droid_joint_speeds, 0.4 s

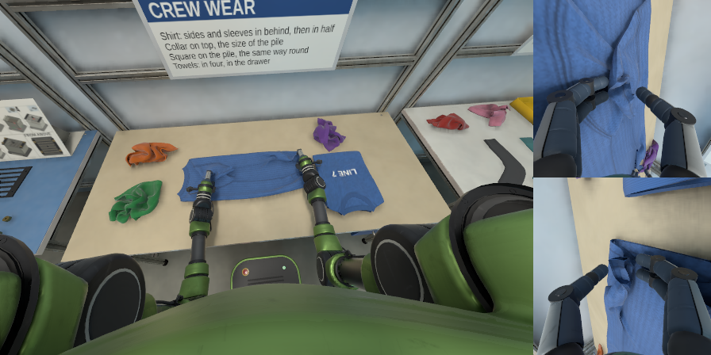R joints 6 -2 84 123 -15 49, 652 -242 841, 77 1 -64, -63 -17 -76, 38, tips 0 -28 145, 12 27 147, -12 27 147. L joints 5 -15 94 144 -18 27, 571 233 844, 81 1 -58, 58 -17 80, 38, tips 0 28 145, 12 -27 147, -12 -26 146. Torso joints 650. Base. Head -6 60. Camera 99 -7 1639, 49 -5 -87, -10 -100 0

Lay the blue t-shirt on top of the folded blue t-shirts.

[0.01, -0.06, 0.22, -1.50, 0.05, 1.52, 0.71, 0.000, 0.000, 0.000, 0.000, 0.000, 0.000, 0.000, -0.003, 0.000, 0.01, -0.08, 0.24, -1.38, 0.21, 1.40, 0.70, 0.000, 0.000, 0.000, 0.000, 0.000, 0.000, 0.000, 0.000, 0.000, 0.000, 0.000, 0.000, 0.000, 0.00, 0.00]
